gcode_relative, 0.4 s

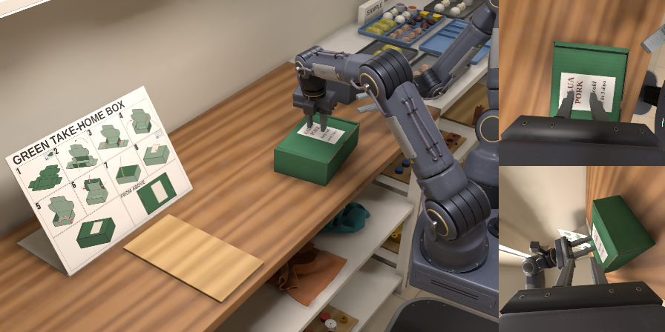R 434 -139 143, 66 74 -13, -17 -1 -98, 30. L 521 -36 99, 1 -26 -97, -100 -5 0, 30. Base. Camera -158 1454 1065, 43 -71 -56, -86 -51 -1

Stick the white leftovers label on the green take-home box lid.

T1 G91 G1 X0.3 Y-18.1 Z17.9 A-0.1 B0.2 C0.0 S30.2
T2 G91 G1 X-23.7 Y-1.3 Z-14.8
